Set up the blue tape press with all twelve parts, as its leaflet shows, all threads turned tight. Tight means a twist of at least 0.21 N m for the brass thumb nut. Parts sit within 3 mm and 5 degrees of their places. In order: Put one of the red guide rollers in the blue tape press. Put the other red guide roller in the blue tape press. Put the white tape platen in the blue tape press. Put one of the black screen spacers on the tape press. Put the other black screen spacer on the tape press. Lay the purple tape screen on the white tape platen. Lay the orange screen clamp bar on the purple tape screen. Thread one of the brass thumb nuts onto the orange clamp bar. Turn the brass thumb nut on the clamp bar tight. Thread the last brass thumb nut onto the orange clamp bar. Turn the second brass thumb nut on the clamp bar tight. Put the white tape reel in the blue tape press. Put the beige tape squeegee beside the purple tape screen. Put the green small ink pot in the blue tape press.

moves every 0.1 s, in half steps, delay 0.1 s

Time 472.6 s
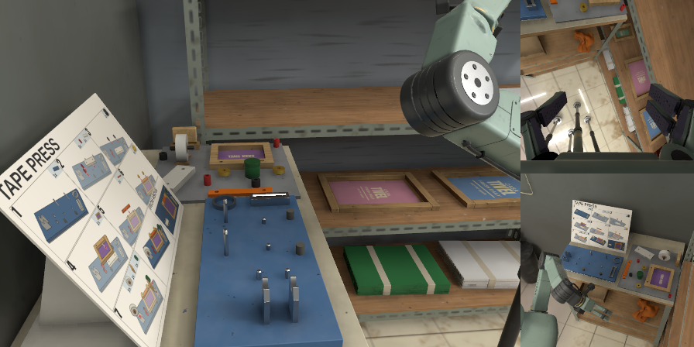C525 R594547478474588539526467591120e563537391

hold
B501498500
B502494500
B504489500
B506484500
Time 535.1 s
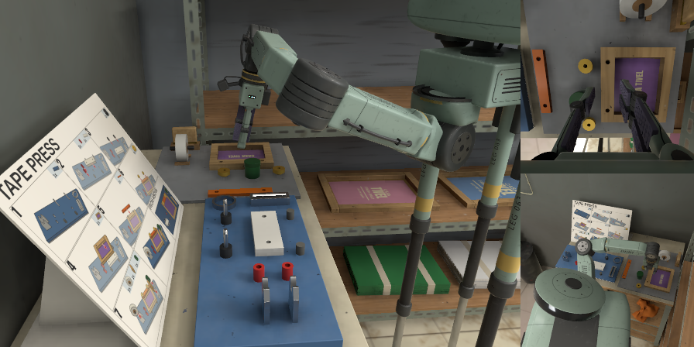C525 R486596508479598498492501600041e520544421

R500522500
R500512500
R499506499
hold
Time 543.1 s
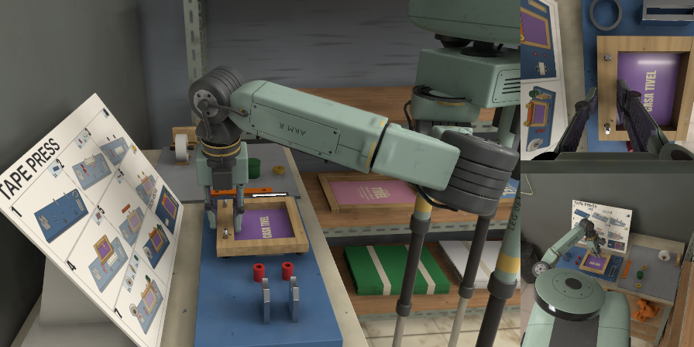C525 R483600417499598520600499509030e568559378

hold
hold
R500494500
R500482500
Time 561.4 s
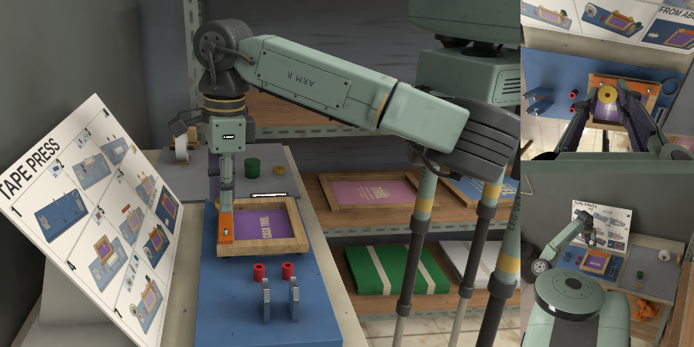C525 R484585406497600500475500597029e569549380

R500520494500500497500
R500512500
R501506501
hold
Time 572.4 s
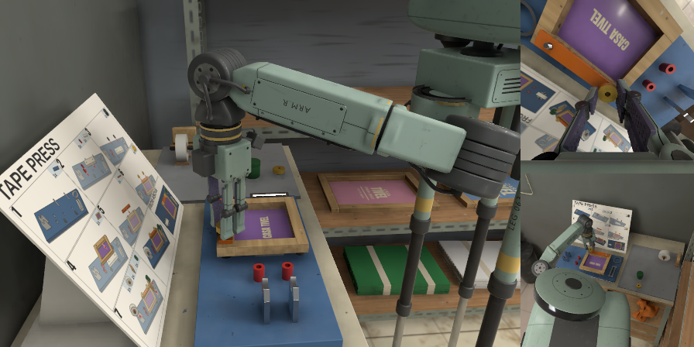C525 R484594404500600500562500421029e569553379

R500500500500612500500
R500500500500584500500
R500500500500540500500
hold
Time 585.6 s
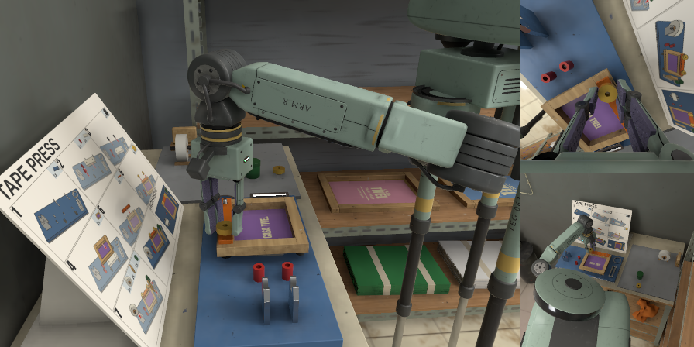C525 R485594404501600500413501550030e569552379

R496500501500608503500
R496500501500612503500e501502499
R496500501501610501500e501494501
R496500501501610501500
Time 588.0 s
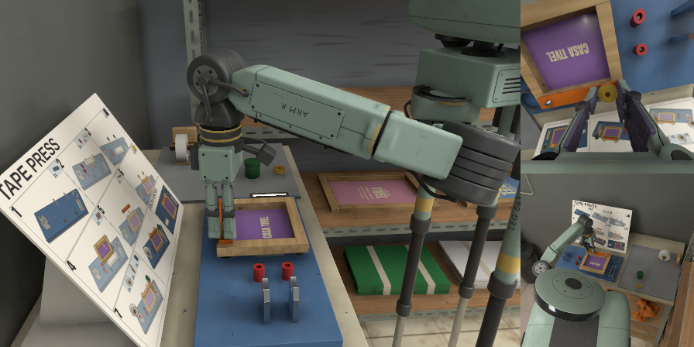C525 R484594404500600500487500401029e568556378

hold
R497500500500500500510
hold
hold
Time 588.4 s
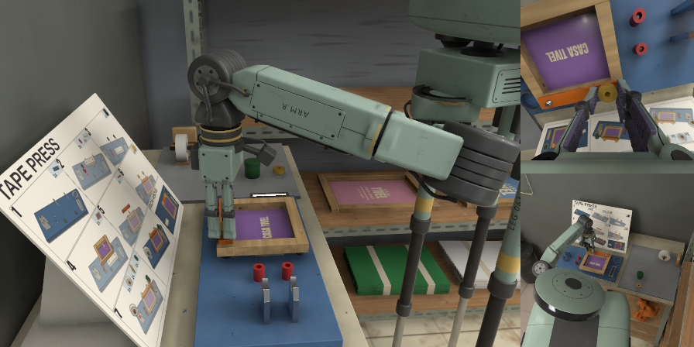C525 R484594404500600500486500401032e568556378

hold
R500500500500492500500
R500500500500454500500e508482503
R501500501500412500500
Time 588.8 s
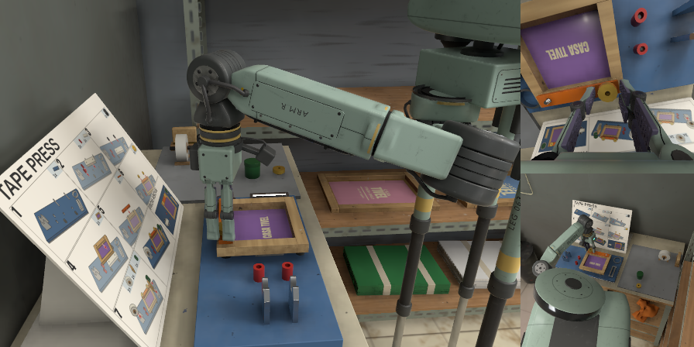C525 R484595404500600500493500400040e568556378

R503500500500392500500
R501500499500392500500
R500500500500392500500
R500500500501392501500
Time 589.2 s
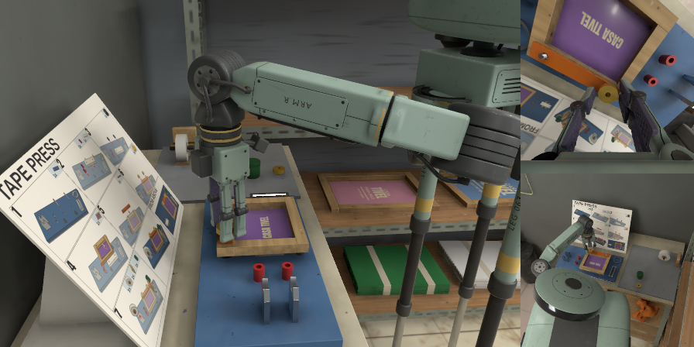C525 R484595404500600500567500426040e570550380

R500500500501392501500
R500500500500390500500e504480507
R500498500500390500500e503492503
R500500500500392500500e501496501
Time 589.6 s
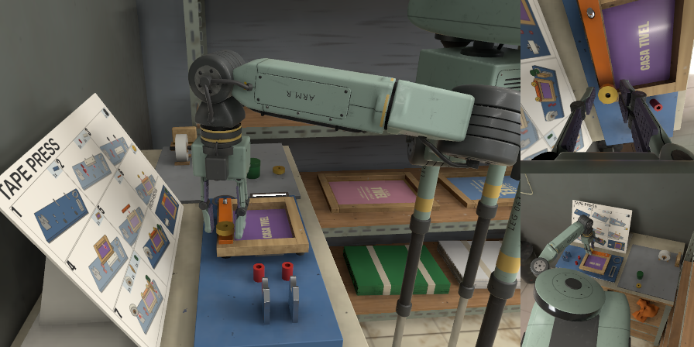C525 R484595404500600500600500500040e571545381

R500500500500392500500e499504499
R500500500500392500500
R500500500501392501500e501504499
R500500500501392501500
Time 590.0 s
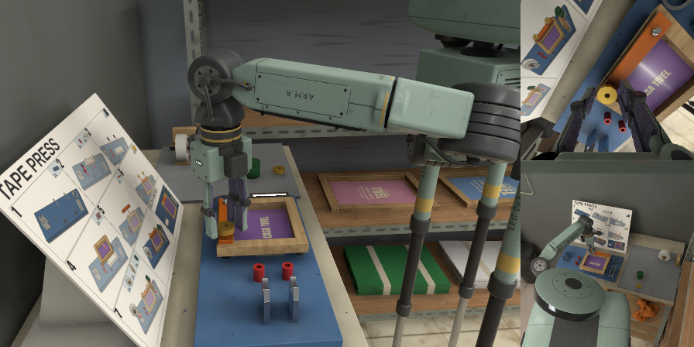C525 R484595404500600500569500573040e571544382

R500500500500390500500e499502499
R500498500500390500500e499502499
R500500500500392500500e501498501
R501502499500392500500e499504499
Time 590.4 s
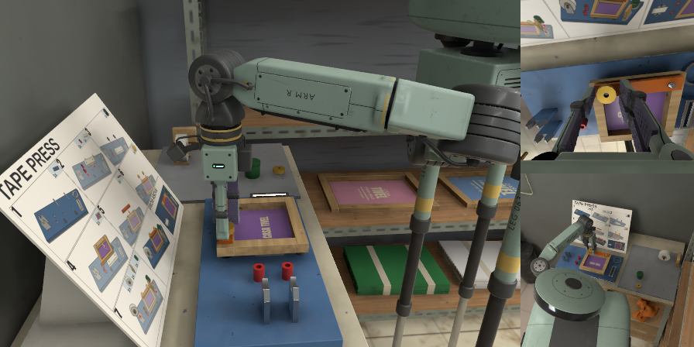C525 R484594404500600500491500600040e571544382

R500500500500392500500e499502499
R500500500501390501500e500506497
R500500500501394501500
R500500500501390499500e499504499
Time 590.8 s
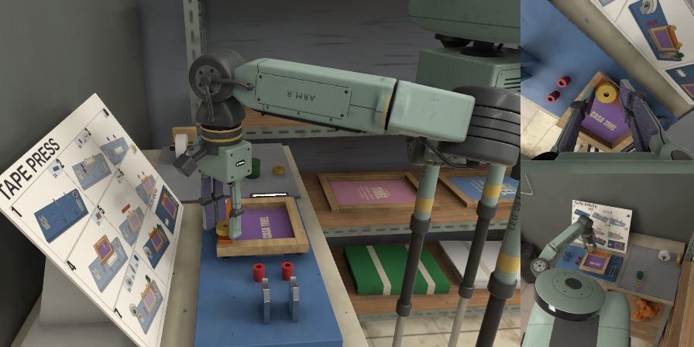C525 R484595404499600500421499561040e571545381

R500500500500392500500e496504498
R500502500500392500500e499504499
R500500500500392500500e500502500
R500500500500390500500
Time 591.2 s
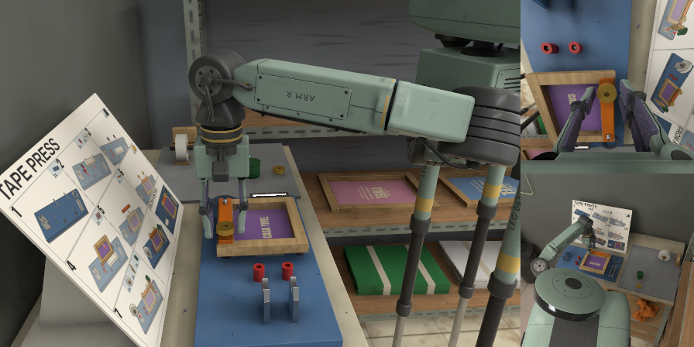C525 R484595404500600500402500483040e571545381

R500500500500392500500
R500498500501400501500
R500498500501438501500
R500500500500478500500
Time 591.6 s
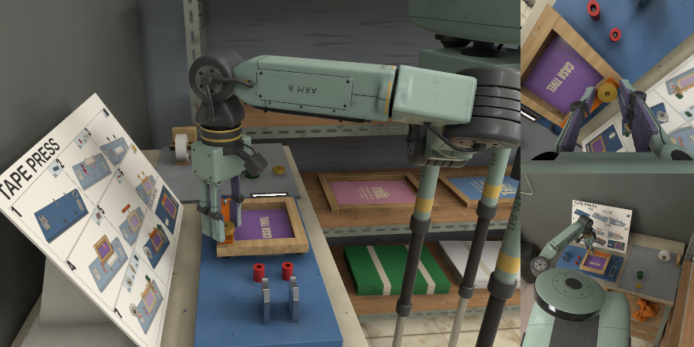C525 R484594404499600500440499420040e572540384

hold
R500500500500500500480
hold
hold
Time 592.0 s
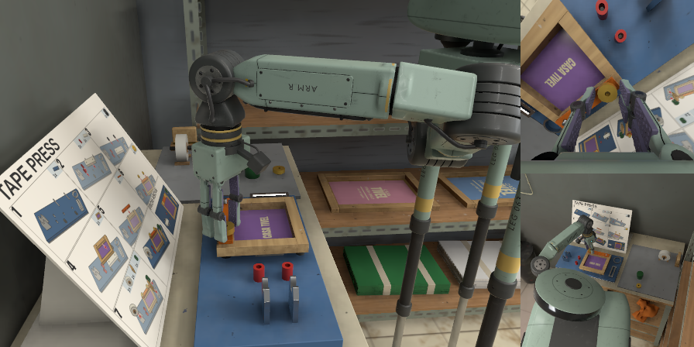C525 R484595404500600500444499417038e572539384

hold
hold
hold
R500500500500508500500
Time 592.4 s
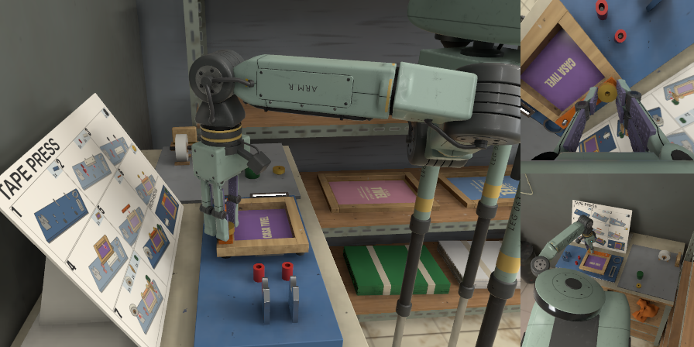C525 R484595404500600500444499417029e573539384

R500500500500544500500
R500500500500582500500e492534486
R500500500500598500500
R500500500500602500500
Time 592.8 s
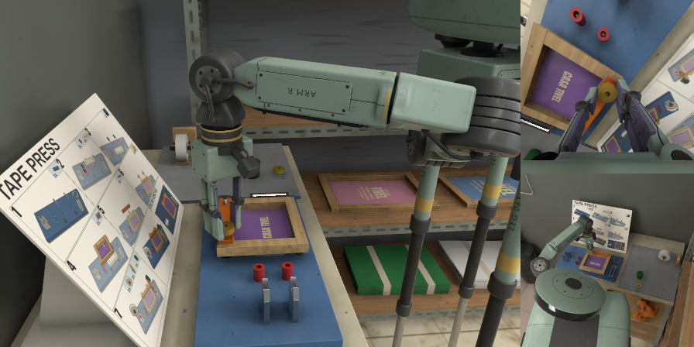C525 R484595404500600500415499447029e572542382

R499500499500602500500
R499500499500600500500
R497500500500604500500
R497500500500600500500
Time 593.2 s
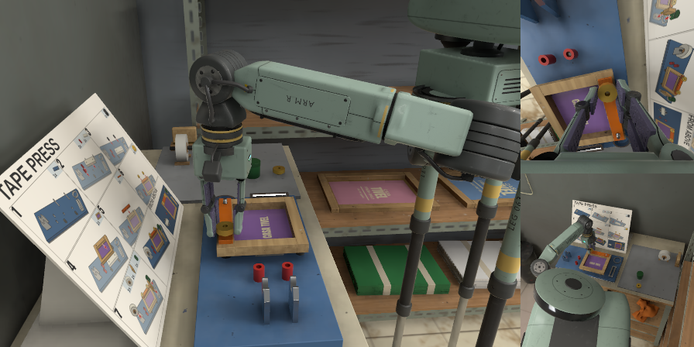C525 R485595404500600500403500522029e571549380

R497500500500600500500
R497500500499602501500
R497500500499602501500e497500500
R496500501499600501500
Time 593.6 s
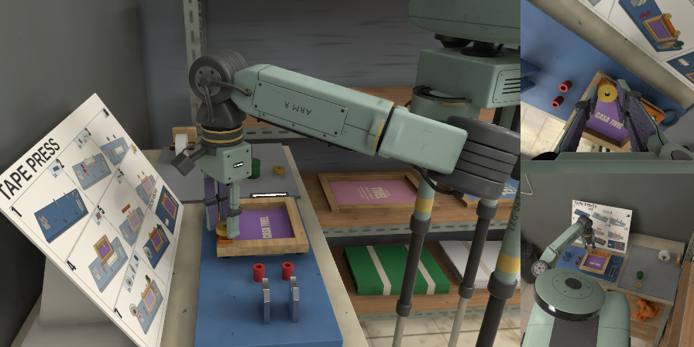C525 R485595404500600500446500584029e569554379

R496500501499600501500e497504500
R496500501500600500500e498490504
R496500501500600500500
R496500501499602501500e497504500
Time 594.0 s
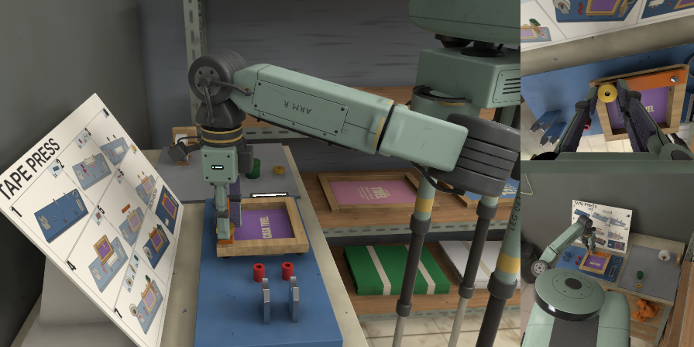C525 R485595403500600500519500598029e569553379

R496500504501604501500e501492501
R496500504501602501500
R496500504501602501500e499506499
R496500504501600501500e503492503
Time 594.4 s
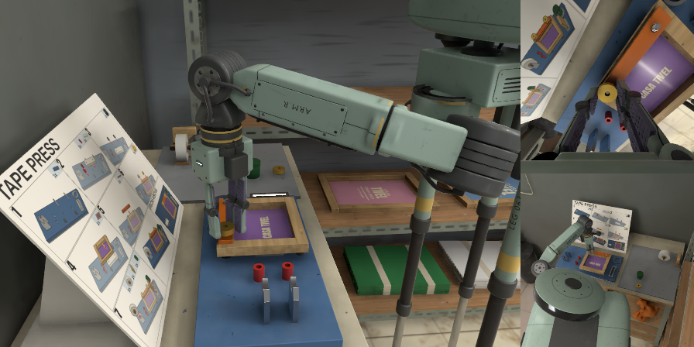C525 R485595403500600500583500556029e569554379

R497500506500602500500
R498500504500598500500
R498500504501584501500e500498500
R498500504501566501500e504482504
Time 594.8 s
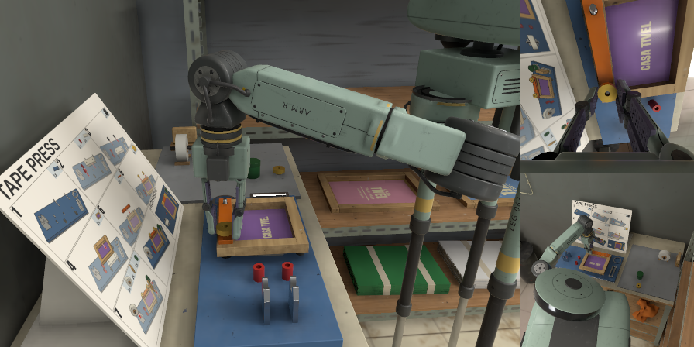C525 R484595403500600499599500486029e569555379

R498500504500550500500
R498500504501534499500
R500500503500518500500
hold
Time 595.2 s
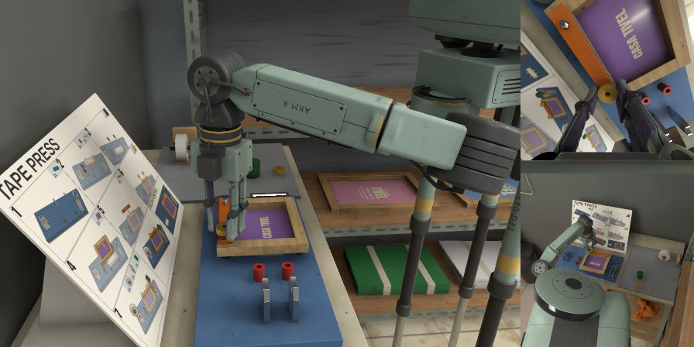C525 R484595404500600500589500455030e569553379

R500500503500502500500
hold
R500500503503504500500
R500500503501518499500
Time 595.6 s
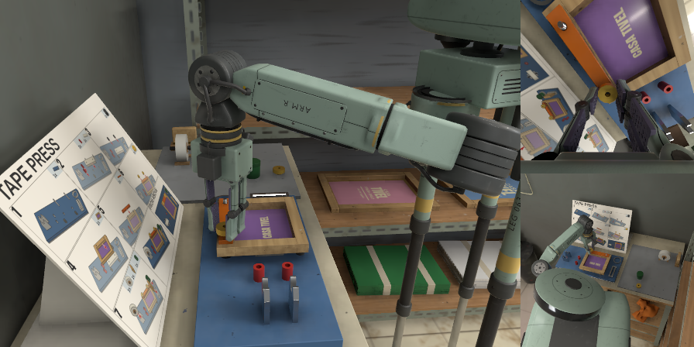C525 R484595404500600499589500454029e569553379

R500500503500530500500
R499500501500524500500
hold
hold
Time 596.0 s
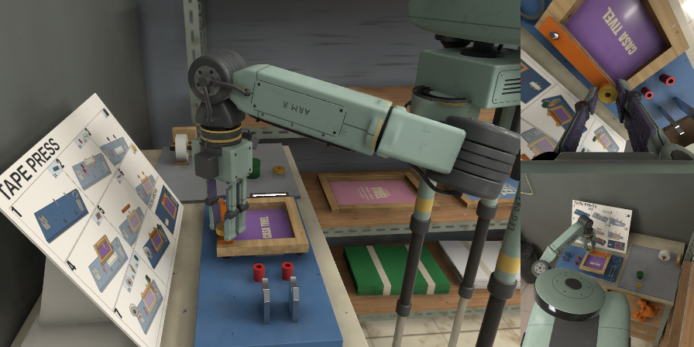C525 R484595404500600500581500441030e569554379

R500500500500528500500
R499500501500556500500e503494500
R497500500500566500500e506484503
R497500500500564503500
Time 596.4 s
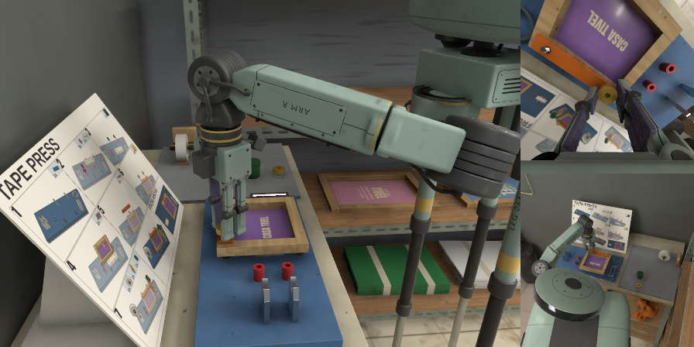C525 R485595404501600500563499422029e569554379

R496500498500552503500
R494500500500542500512
R494500500500526500500
R496500501500510503500
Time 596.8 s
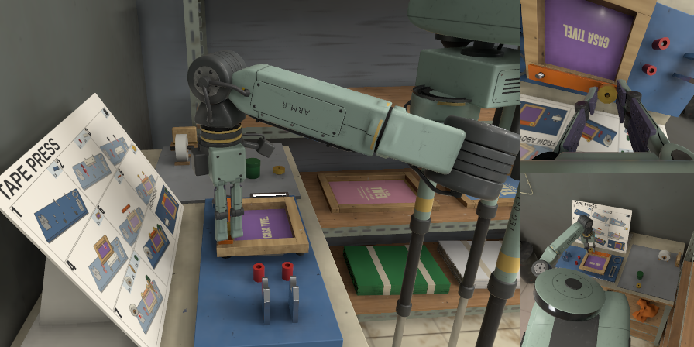C525 R484595404501600500532500405032e569554379

hold
hold
hold
R500490500
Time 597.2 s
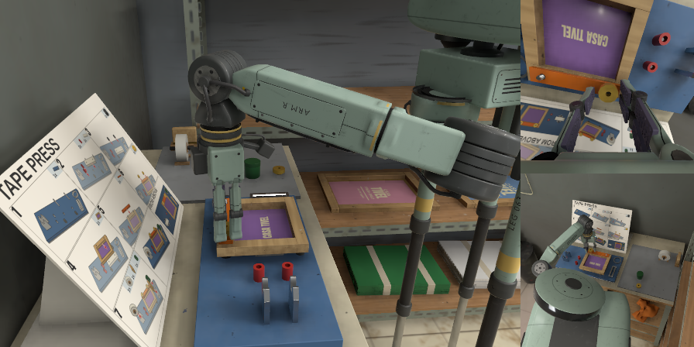C525 R484595404500600500530500405041e568555379

R501474501500500500507
R504456513498496504500
R508448528497492508500
R513456551497486517500
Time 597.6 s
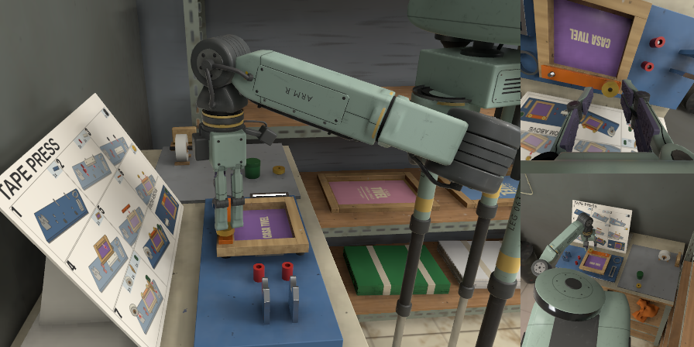C525 R485588406497600499532500405048e569552379

R516472568495480524500
R518484577497478525500
R520490581498476527500
R521494588502476526500e524476505
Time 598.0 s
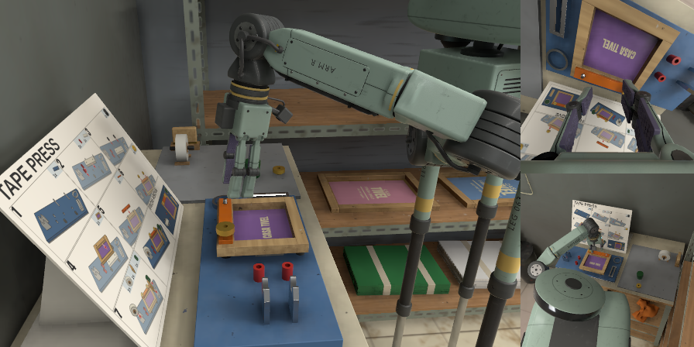C525 R488582421480598494546504411048e574547380

R524494594507476524500e504492502
R525496598510474519500e479506501
R525498598515474513500
R525500598518476507500e457498513
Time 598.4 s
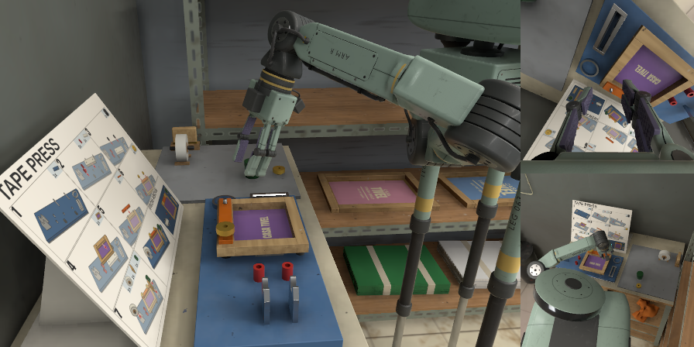C525 R494581441466594493560516422048e575544381

R526500600520476500500e439502517
R526502600519474493500e432490527
R526504602517474489500e419492536
R528504598514474483500e414490546
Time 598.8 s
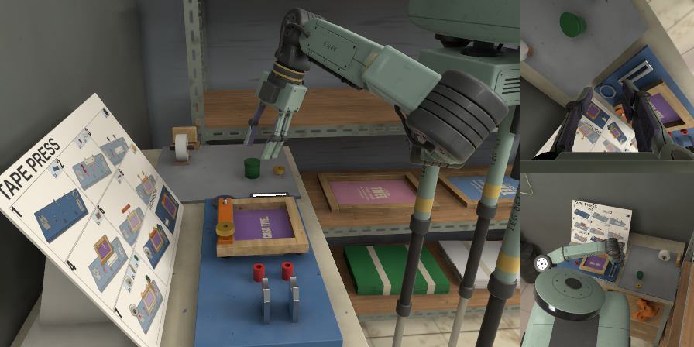C525 R500581463467594498575525438048e563542385

R525506592512476478500e407496553
R525508590508476476500e412490562
R525514584505476476500e419496563
R523526573503478475500e424512559
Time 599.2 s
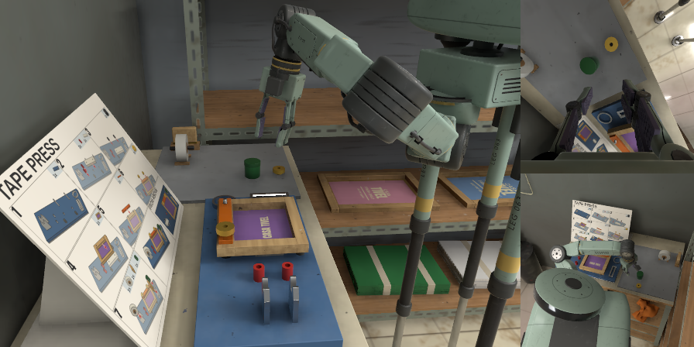C525 R505583484482598500588516455048e544540397

R520540567502482476500e437514552
R515554550500486483500
R509558533502492490500
R505556517503496494500
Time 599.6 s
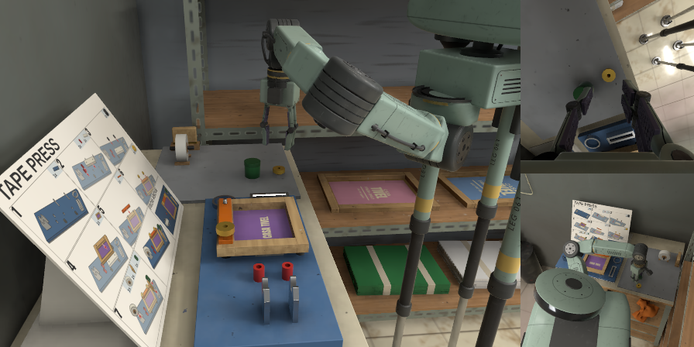C525 R509592497498600499594502467048e530542409

R501550507
R501536501
R500522500500500500500
R499510499
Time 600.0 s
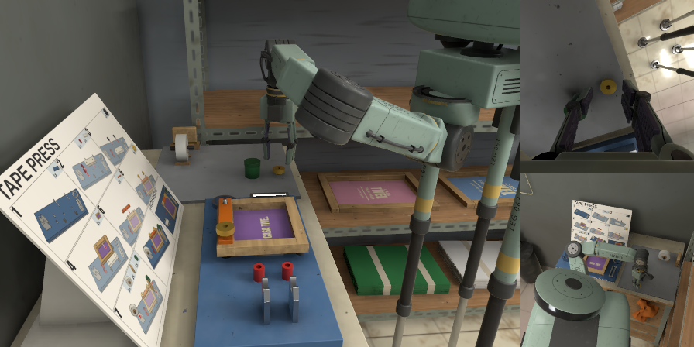C525 R510602498500600500595500468048e528546410

R500506500
R500502500
hold
hold
hold
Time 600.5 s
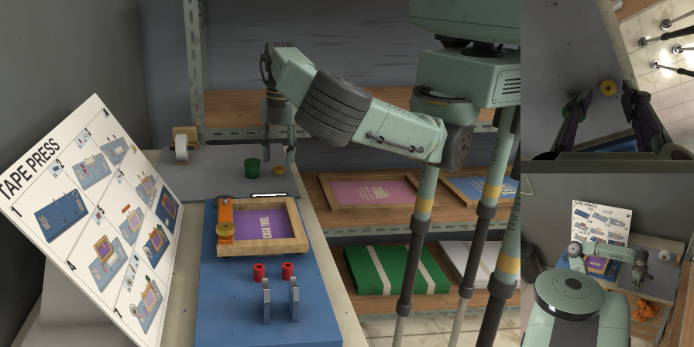C525 R510603498500600500595500469048e527547410

R501506499
R501514499
R501522499
R503526500
R503522500
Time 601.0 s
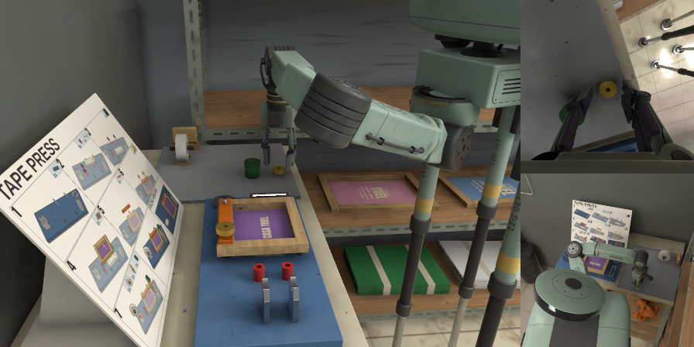C525 R510606498500600500595500469048e527548409

R500514500
hold
hold
R500500500500500500470
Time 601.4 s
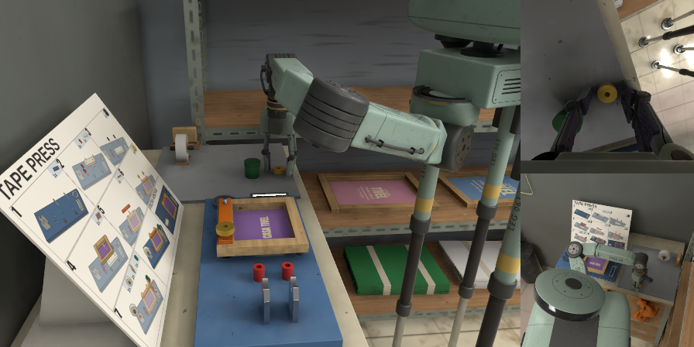C525 R510609498500600500595500469048e527549409

hold
hold
hold
hold
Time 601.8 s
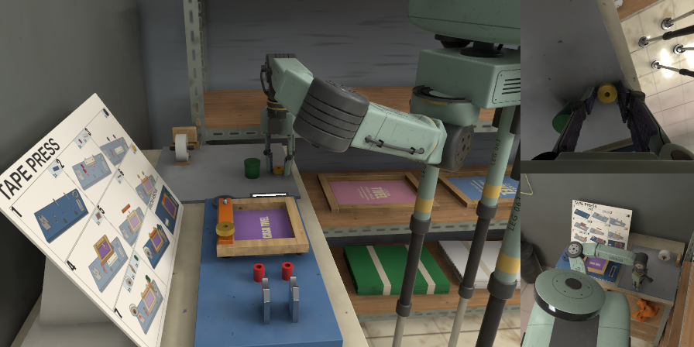C525 R510609498500600500595500468033e526549409

hold
hold
hold
R500486500
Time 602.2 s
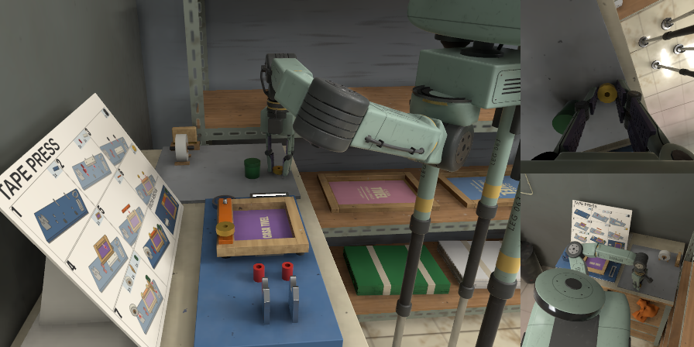C525 R510609498500600500595500469030e526549409

R500470500
R497456494500496503500
R495450489501490507500
R492456477504480510500e516506479
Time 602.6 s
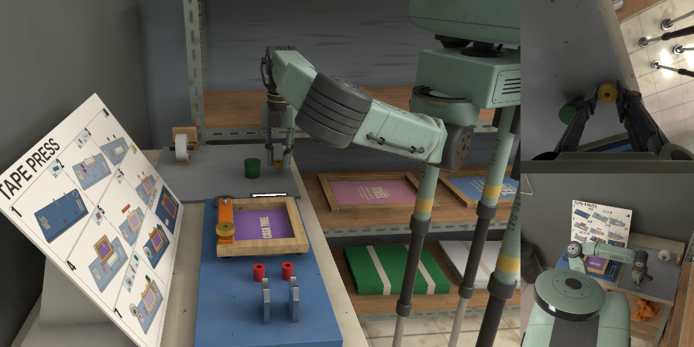C525 R510603497499600500595501470030e528546409

R485466467503472514500e518518466
R481480460505468517500
R481484460505468517500
R482486461508466517500
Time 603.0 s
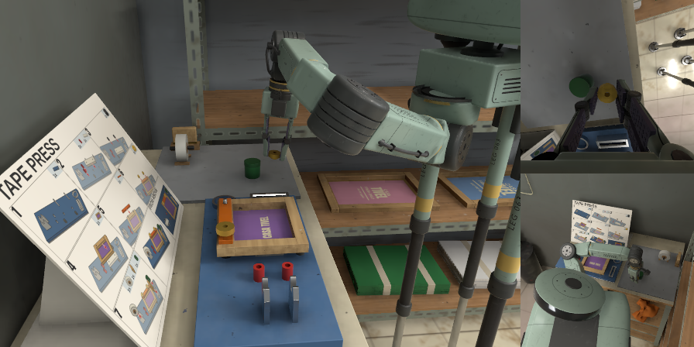C525 R507596491488599502599512489030e533547402

R482490461508466517500
R482490459507466516500
R482488459508466514500
R481490460511466512500
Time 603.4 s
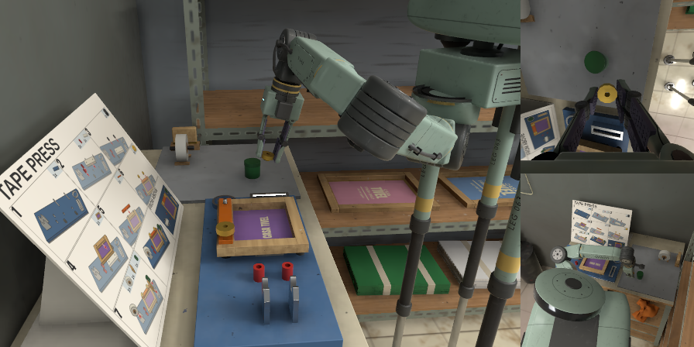C525 R503593482475597503596524515030e544546394

R481490457511466512500
R481490457511466509500
R481488457510464507500
R481488454510464504500
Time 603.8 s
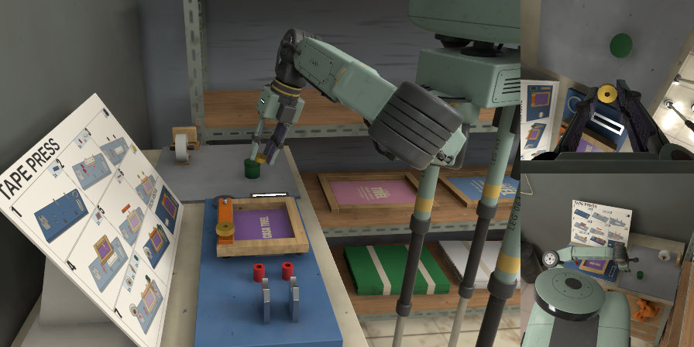C525 R499591473466594504586529542029e553547388

R481488454508464503500
R481490454508464500500
R481490454510462499500
R481490454509462497500
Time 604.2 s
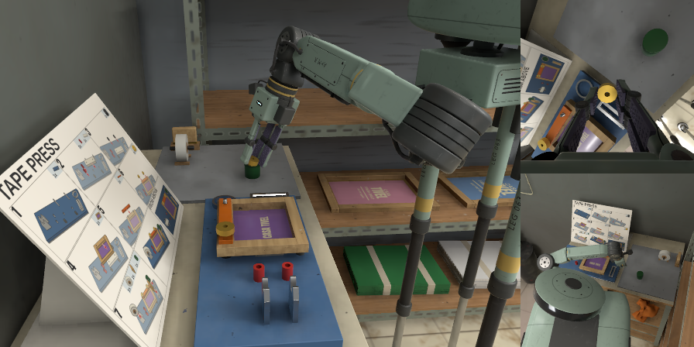C525 R495588463464593501571527565029e560547385

R483488456509464495500
R484490457510466493500
R483490456510466490500
R484490457509466489500
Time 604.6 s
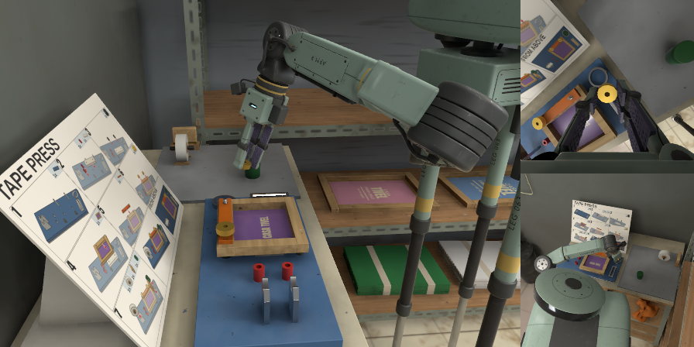C525 R491586453468595498550519584029e564546383

R484490460509466486500
R485490462509466486500e493498504
R484492460507466485500e489498505
R485494462506468483500e489490508
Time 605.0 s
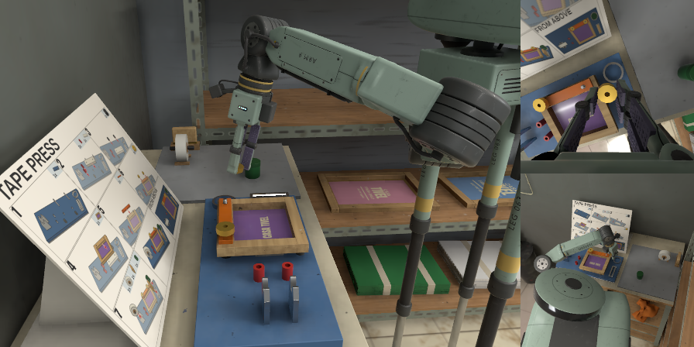C525 R487584444478598498527508596029e564544384

R487494463505468482500
R487498463505468482500
R487504466505470485500
R489514471502476487500
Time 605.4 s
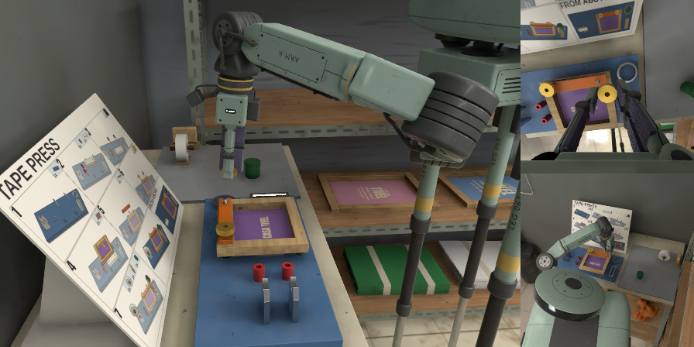C525 R484583435492600499504501600029e561542386

R493522481500486492500
R496524490499492496500
R499520499
R501512501
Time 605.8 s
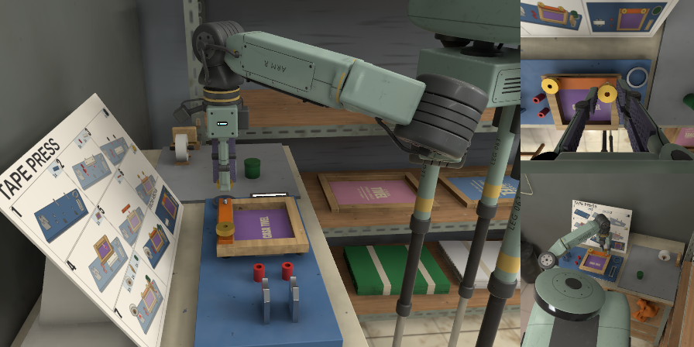C525 R482587431500600500491500600029e559543386

R500506500
hold
hold
hold
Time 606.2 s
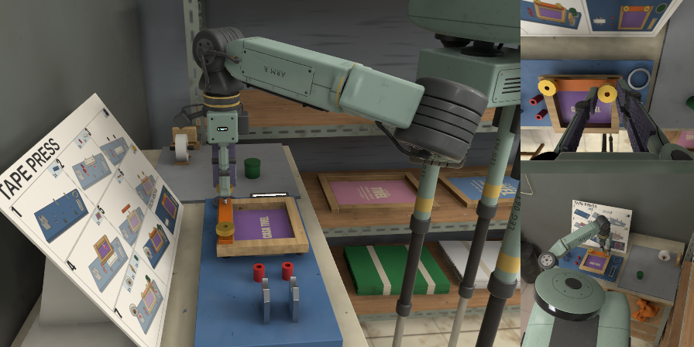C525 R482589431500600499491501600029e559544386

R500504500501500499500
R500510500503500497500
R501516501
R500516503501500499500
R500514500
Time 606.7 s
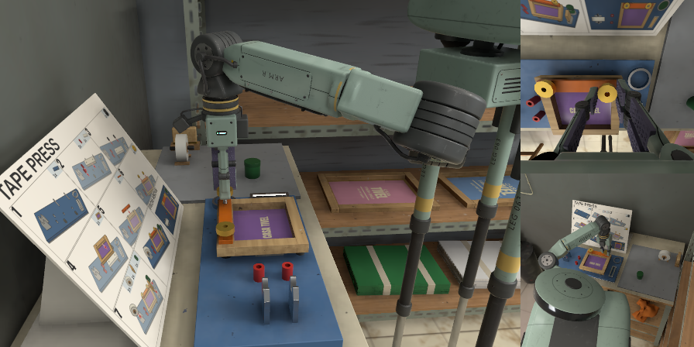C525 R482591431501600501491499600029e559545386

R500512500
R500508500
hold
hold
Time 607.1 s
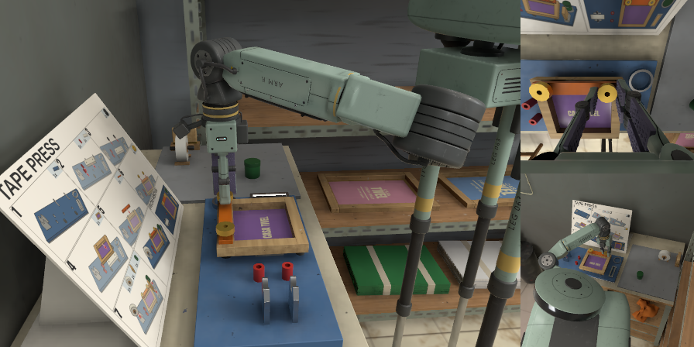C525 R482593431501600501491499600029e558546385

R500502500500516500500
R500500500500536503500
R500500500500564503500
R500500500499588501500
